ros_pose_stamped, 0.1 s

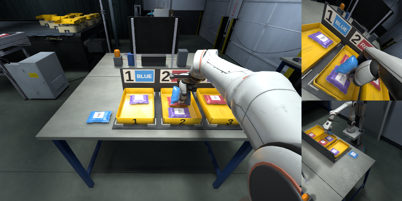R 598 -13 137, 0 -2 -100, 100 6 0, 0, tips 22 50 177, 24 75 177, 10 64 89, -15 61 79, -31 60 72. Base. Head 0 38. Camera 27 156 568, 79 0 -61, 0 -100 0
pose: {position: {x: 0.5975, y: -0.0128, z: 0.1366}, orientation: {x: 0.686, y: 0.727, z: -0.008, w: 0.007}}
gripper: {position: 0.0000}
thumb: {thumb_x: 0.0215, thumb_y: 0.0496, thumb_z: 0.1771}
index: {index_x: 0.0237, index_y: 0.0749, index_z: 0.1770}
middle: {middle_x: 0.0095, middle_y: 0.0645, middle_z: 0.0893}
ring: {ring_x: -0.0145, ring_y: 0.0608, ring_z: 0.0793}
little: {little_x: -0.0312, little_y: 0.0595, little_z: 0.0721}
base: {forward: 0.0000, left: 0.0000, turn_left: 0.000}
head: {pan: 0.001, tilt: 0.662}

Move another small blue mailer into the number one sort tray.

pose: {position: {x: 0.5979, y: 0.0527, z: 0.1368}, orientation: {x: 0.690, y: 0.724, z: -0.004, w: 0.006}}
thumb: {thumb_x: 0.0217, thumb_y: 0.0553, thumb_z: 0.1750}
index: {index_x: 0.0237, index_y: 0.0739, index_z: 0.1771}
middle: {middle_x: 0.0095, middle_y: 0.0624, middle_z: 0.0939}
ring: {ring_x: -0.0145, ring_y: 0.0592, ring_z: 0.0840}
little: {little_x: -0.0301, little_y: 0.0579, little_z: 0.0758}
base: {forward: 0.0001, left: -0.0001, turn_left: 0.000}
head: {pan: 0.002, tilt: 0.664}
